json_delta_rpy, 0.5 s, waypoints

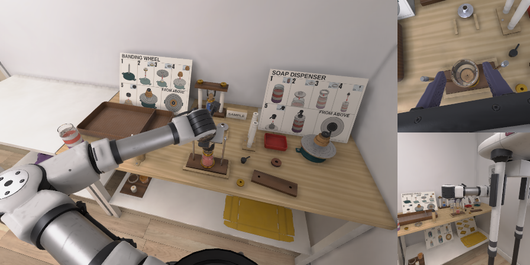R 721 94 175, 60 0 -80, 1 -100 1, 63. Base. Head 13 44. Camera 250 19 661, 70 17 -69, 23 -97 0

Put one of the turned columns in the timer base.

{"arm": {"position": {"x": -1.3, "y": 0.5, "z": 51.1}, "rotation": {"roll": -0.2, "pitch": 0.1, "yaw": 0.3}}, "base": {"forward": 0.1, "left": 0.3, "turn_left": 0.0}, "head": {"pan": -0.1, "tilt": 0.0}}
